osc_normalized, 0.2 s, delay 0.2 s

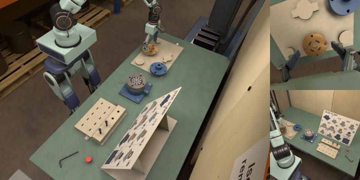R 372 396 52, 1 0 -100, -2 -100 0, 125. Base. Camera 809 -616 924, -29 55 -78, 86 51 4

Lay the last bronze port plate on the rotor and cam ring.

[0.000, 0.001, -0.076, 0.000, 0.000, 0.000, -0.82, 0.000, 0.000, 0.000]
